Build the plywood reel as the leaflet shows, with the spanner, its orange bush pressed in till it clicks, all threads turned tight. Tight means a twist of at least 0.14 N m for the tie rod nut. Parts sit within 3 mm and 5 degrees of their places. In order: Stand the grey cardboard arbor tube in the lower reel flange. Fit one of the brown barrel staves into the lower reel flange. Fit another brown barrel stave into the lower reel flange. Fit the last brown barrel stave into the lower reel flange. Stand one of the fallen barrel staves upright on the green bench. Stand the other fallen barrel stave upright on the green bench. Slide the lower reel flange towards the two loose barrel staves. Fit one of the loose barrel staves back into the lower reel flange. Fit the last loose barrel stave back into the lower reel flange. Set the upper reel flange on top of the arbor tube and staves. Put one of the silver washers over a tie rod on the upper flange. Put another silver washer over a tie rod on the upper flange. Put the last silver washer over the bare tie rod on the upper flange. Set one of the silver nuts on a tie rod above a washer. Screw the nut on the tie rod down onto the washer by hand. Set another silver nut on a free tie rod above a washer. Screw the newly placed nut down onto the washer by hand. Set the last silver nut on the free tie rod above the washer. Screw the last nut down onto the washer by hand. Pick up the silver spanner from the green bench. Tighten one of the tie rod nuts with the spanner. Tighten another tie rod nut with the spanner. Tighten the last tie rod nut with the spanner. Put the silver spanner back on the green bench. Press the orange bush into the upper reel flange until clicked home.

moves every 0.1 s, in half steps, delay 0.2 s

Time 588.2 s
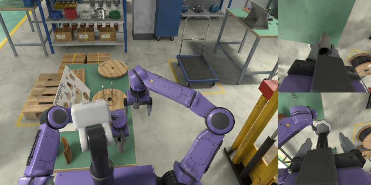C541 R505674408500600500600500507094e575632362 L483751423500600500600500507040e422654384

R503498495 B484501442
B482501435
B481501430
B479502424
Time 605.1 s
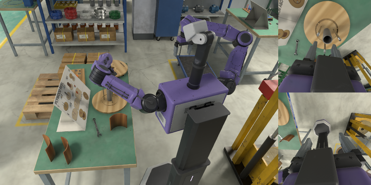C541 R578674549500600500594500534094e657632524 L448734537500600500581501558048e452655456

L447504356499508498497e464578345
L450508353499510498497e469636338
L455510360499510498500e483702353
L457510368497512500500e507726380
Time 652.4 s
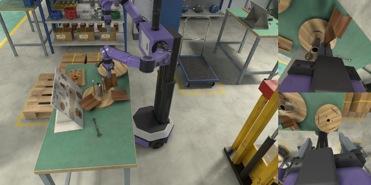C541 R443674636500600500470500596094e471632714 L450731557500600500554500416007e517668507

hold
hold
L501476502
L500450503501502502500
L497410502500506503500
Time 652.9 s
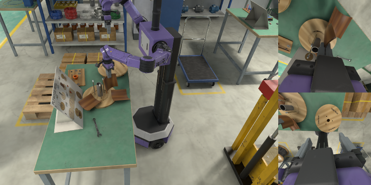C541 R443674636500600500470500596094e471632714 L450731558500600500554500416007e517668507

L492384506498510504500
L482378519497514502500e490448526
L469390535498518504500
L446424558497522505500
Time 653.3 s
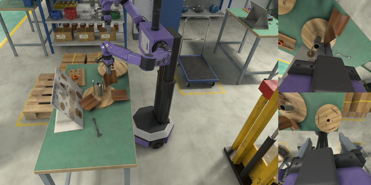C541 R444674636500600500470500596094e471632714 L449715558499600500551501414007e518661509

L427460576497524505500
L414502591495524507500
L409532598498522507500e407516576
L409556598499520508500e408534578
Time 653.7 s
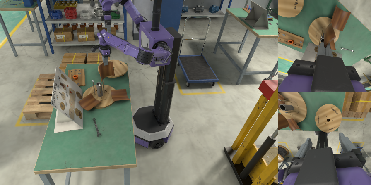C541 R444674636500600500470500596094e471632714 L441705567497600499541500409007e508656518

L414572591499520508500e417548573
L429594571499518508500e433558558
L446612545499518508500e453566534
L472626512501518507500e477574500
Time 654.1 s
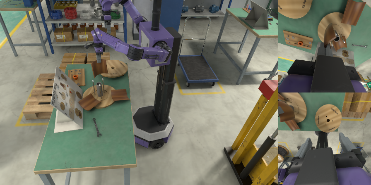C541 R443674636500600500470500596094e471632714 L427713581494600498531500405007e494661530

L492630483501516507500
L511616456499514506500
L522594437499510506500
L523564439
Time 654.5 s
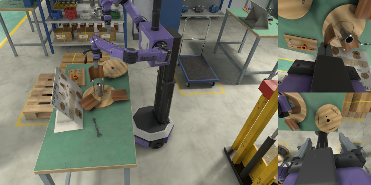C541 R443674636500600500470500596094e471632714 L422732584490599498522500402007e492672529

L520542448
L514524469500502500500
hold
hold
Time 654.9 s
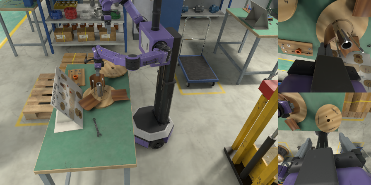C541 R444674636500600500470500596094e471632714 L425743574488599498518501402007e496676522

hold
hold
hold
hold
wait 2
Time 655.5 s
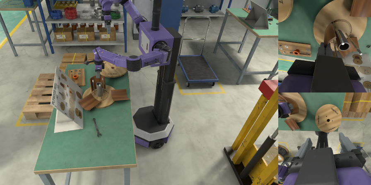C541 R443674636500600500470500596094e471632714 L426744573488599498518501402007e497676522

L503506495
L505514491
L504520489500502500500e507518489
L504520492
L502518496
L502518499
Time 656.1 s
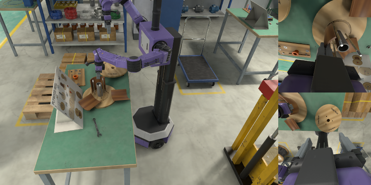C541 R443674636500600500470500596094e471632714 L427746572488599499517501401007e497678521

L500516500
L500514500
L500510500
hold
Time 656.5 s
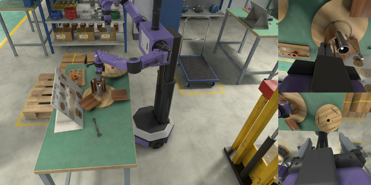C541 R443674636500600500470500596094e471631714 L427749572488599499517501401007e497680521

hold
hold
L500500500500500500521
hold
hold
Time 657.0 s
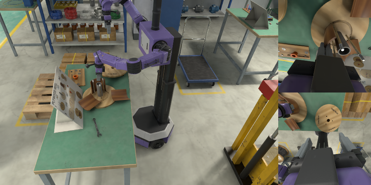C541 R443674636500600500470500596094e471631714 L427750572488599499517501401007e497680521

hold
L501498502
L501478502
L501456502500500500496
L500426500502500499500
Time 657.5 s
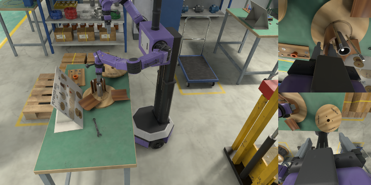C541 R443674636500600500470500596094e471631714 L427749572488599499517501401028e497680521

L503410498504500499500e512464493
L513412487512502498500
L525430473519504495500
L543464451528506493500
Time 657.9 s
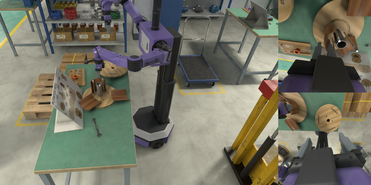C541 R443674636500600500470500596094e471632714 L427737572488599501517503401024e499674519

L557494430534506491500
L570518414540508489500
L578530405544508488500e608550427
L582536404547510488500e614556435
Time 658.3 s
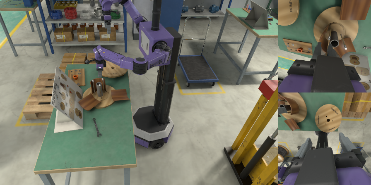C541 R443674636500600500470500596094e471632714 L435733563492598517514518403024e511676510

L585538402548510487500
L585538402550510486500
L586536399549510484500
L584540400549510484500
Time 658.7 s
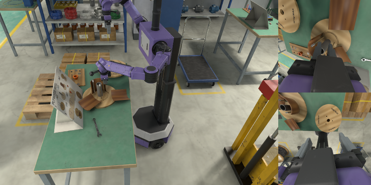C541 R444674636500600500470500596094e471632714 L448739548500591542511541410024e528684500

L581546403548510483500
L572566417543510484500
L557586437539508485500
L540600466528506488500
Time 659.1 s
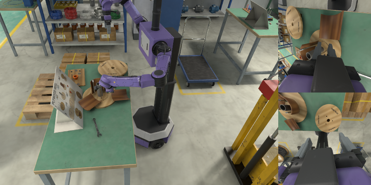C541 R444674636500600500470500596094e471632714 L460746533510577563511562423024e537688498

L524600491
L513584507508502497500
L507562512
L503538510
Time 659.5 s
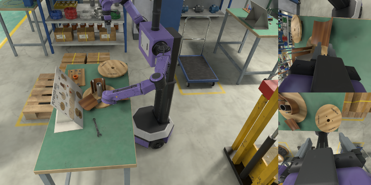C541 R443674636500600500470500596094e471632714 L466762529516567572512571431024e535694499

hold
hold
hold
hold
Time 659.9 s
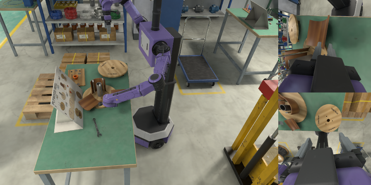C541 R443674636500600500470500596094e471632714 L466766530516567572512571431024e534695500

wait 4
L502506509
L504512518e503510500
L504518525e501514502
L504520525
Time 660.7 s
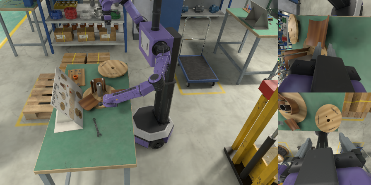C541 R443674636500600500470500596094e471632714 L466766531515567572512571431024e534695500

L504520525
L506520523
L505518522
L505516519
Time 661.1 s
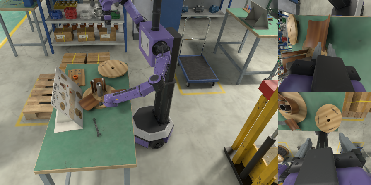C541 R443674636500600500470500596094e471632714 L467769534516567572512571431024e534697500

hold
hold
L500502503
hold
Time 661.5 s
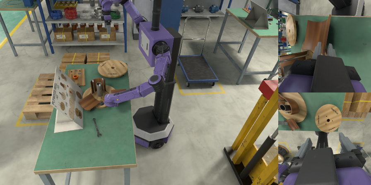C541 R443674636500600500470500596094e471632714 L467771537515567572512571431024e534698500

L500500500499500498476
L500500500
hold
L500500500500500500500
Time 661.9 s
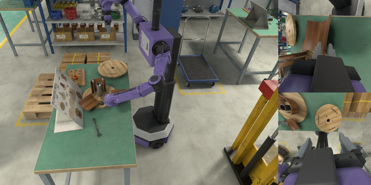C541 R443674636500600500470500596094e471632714 L467771537516567572512571431006e534698500

L500502500
hold
hold
hold
L500484500
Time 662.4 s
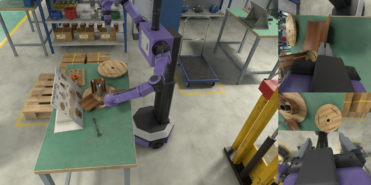C541 R444674636500600500470500596094e471632714 L467771537516567573512572431005e534698500

L502464499498498501500
L498438491493490511500
L498424478488482520500
L502424450478468533500
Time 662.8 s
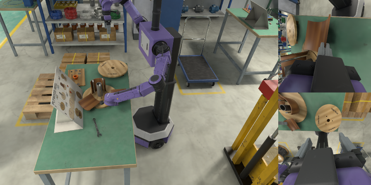C541 R443674636500600500470500596094e471632714 L467767537514568572512571430005e536696499

L505434419468458543500
L510448393458448551500
L513460378454444554500
L513464368447440555500
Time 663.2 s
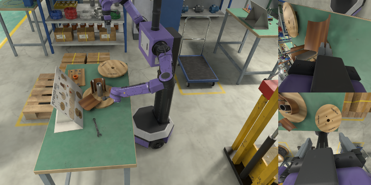C541 R443674636500600500470500596094e471632714 L468756524480580556515559421005e556689497

L514466364441438554500
L516464362436438551500e622468544
L520462364435438547500e604468545
L521460369435442541500
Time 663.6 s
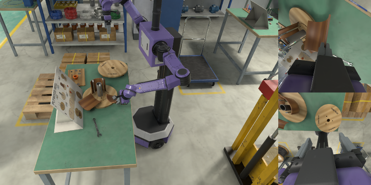C541 R444674636500600500470500596094e471632714 L470751503445582516530538412005e579683502

L523458372437444537500e566500535
L524466379438448531500e548522526
L523476385438450528500
L519496408449458523500
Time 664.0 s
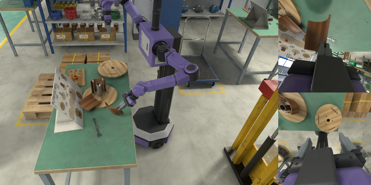C541 R444674636500600500470500596094e471632714 L474746485433570476548518414005e590682508

L513514439462468517500
L507528464473478511500
L506538475479484506500e493554501
L503542485485490504500e504584515
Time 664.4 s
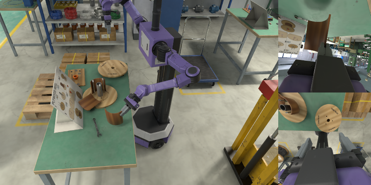C541 R444674636500600500470500596094e472632714 L477748473434553447564503423005e591688509

L503544490e513612533
L498540501e512600534
L497526505e504568525
hold
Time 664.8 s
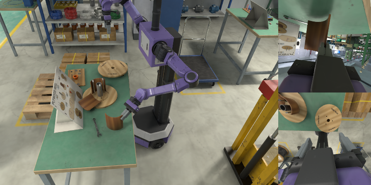C541 R444674636500600500470500596094e471632714 L477754471436550442567500426005e592701512

hold
hold
hold
hold
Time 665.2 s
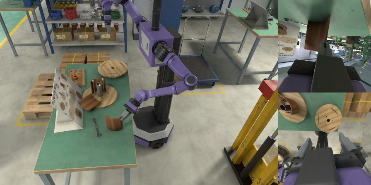C541 R444674636500600500470500596094e471632714 L477755471435549442567500426005e593706514

hold
hold
L498500501502500499517
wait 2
L500500500500500500500
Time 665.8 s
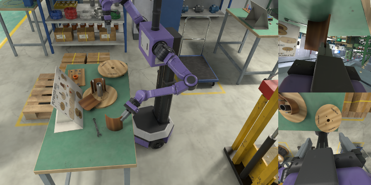C541 R444674636500600500470500596094e471632714 L477755471435550442567500426022e593705514

L504498502
L516488513
L530478525500498500500
L540468537500496497497
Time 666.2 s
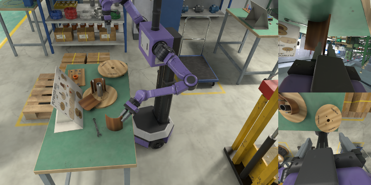C541 R443674636500600500470500596094e471632714 L477755472435550442567500426022e593705514

L539464540501486494500
L521474537503466488500
L499486531507444479500
L486494524507440477500e385496420
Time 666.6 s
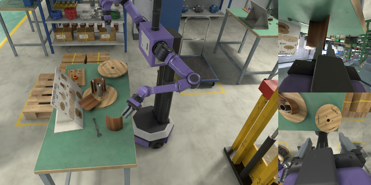C541 R444674636500600500470500596094e471632714 L483750478441552439571499430019e598706518

L485496517505448481500
L489498511505458483500
L492500512504464486500
R504498502 L498498507504466486500
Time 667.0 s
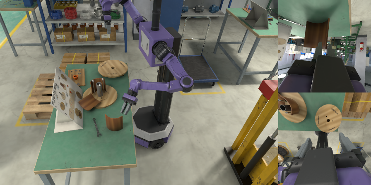C541 R443674636500600500470500596094e471632714 L480750481466560428588494453019e581704506

L500498503503466488500e359322451
L498498501503464488500
L493502511510448484500
L484506528519426479500
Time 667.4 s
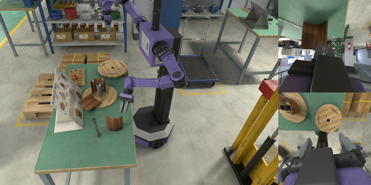C541 R444674636500600500470500596094e471632714 L480750482483563424594488469019e561681498

L479510545530406476500
L473512560537394476500
L469512568541388481500e345480562
L468512569544386485500e379508553
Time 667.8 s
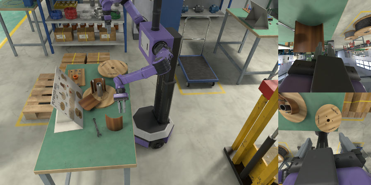C541 R444674636500600500470500596094e471632714 L479751486523571434597478511019e531663503

L465512569546386494500e409526539
L462512565548386500500e431536529
L458510563548386506500e456544515
L453508560547386511500
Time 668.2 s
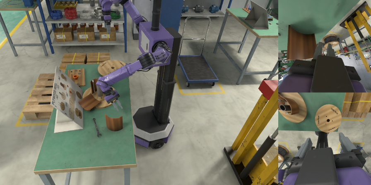C541 R443674636500600500470500596094e471632714 L474753496557579477573465558019e513664510

L449508558545388518500
L445508553540386525500
L443506550536386530500
L439506546533386532500
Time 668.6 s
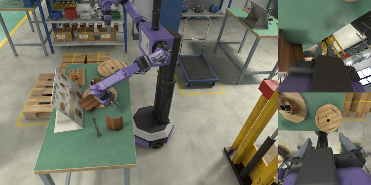C541 R443674636500600500470500596094e471632714 L466754505548583529533452581019e511670510

L435504541530386538500e605514445
L433504538524386540500
L429502533519384544500
L428502531512384547500
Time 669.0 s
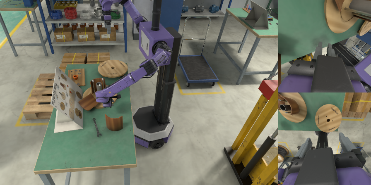C541 R443674636500600500470500596094e471632714 L455756513498580560487440579019e524672503

L427502527504386548500
L427502524498388545500
L427500524494394543500
L430498525489400541500
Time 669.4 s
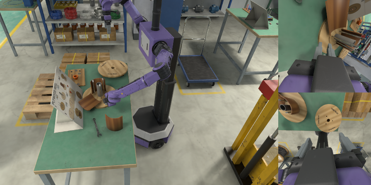C541 R444674636500600500470500596094e471632714 L445757517452574548461433564019e543673498

L439506520487412538500
L452528510488430530500
L464550503489450521500
L474556500
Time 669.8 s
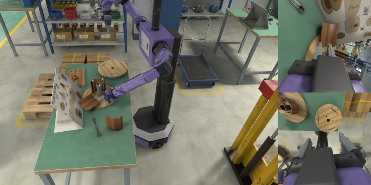C541 R443674636500600500470500596094e471632714 L434759520422562510447427543019e536666501

L482548499
L490528500
L496514501
hold
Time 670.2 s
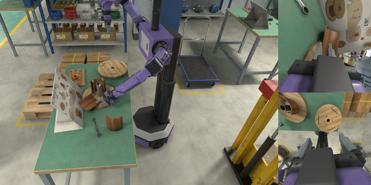C541 R443674636500600500470500596094e471632714 L431766520420560501446426540019e527669503

hold
hold
hold
hold
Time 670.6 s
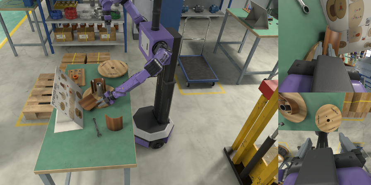C541 R443674636500600500470500596094e471632714 L431766520419559501446426541019e527669503

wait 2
L490504497
L479510496
L471514495
L469516496
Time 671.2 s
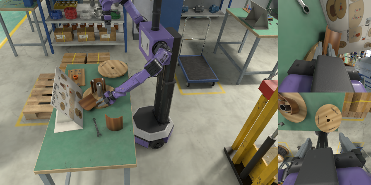C541 R444674636500600500470500596094e471632714 L430767520419559501446426540019e526670503

L470516498
L473518501
L476516501
L478516502
